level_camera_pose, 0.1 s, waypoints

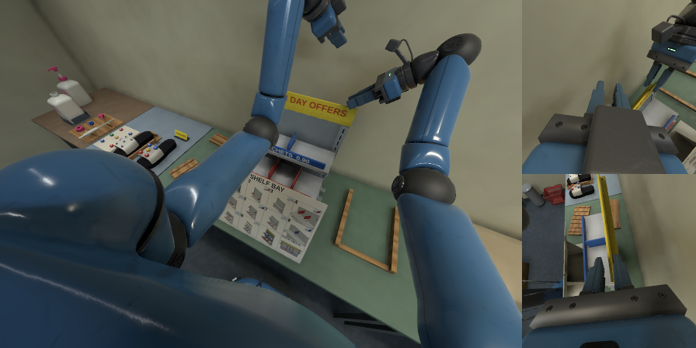R 296 298 531, -63 70 34, 48 0 88, 20. L 216 145 596, 71 56 43, 12 50 -86, 20. Base. Camera 806, 0 79 62, 100 0 0
R574574383437570534548500588020 L554536399571556543512550414020 B500500500

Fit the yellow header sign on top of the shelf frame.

R578564380436569534547500588020
